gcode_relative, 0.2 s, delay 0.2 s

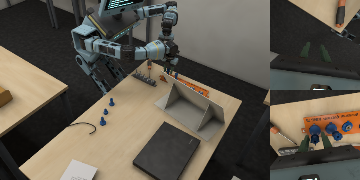R 579 41 814, 0 -1 -100, 99 12 0, 40. L 433 228 863, 0 0 -100, -96 -27 0, 34. Base. Camera 1190 -1180 1898, -43 58 -69, 80 60 0

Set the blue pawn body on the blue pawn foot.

T1 G91 G1 X0.0 Y0.0 Z11.4
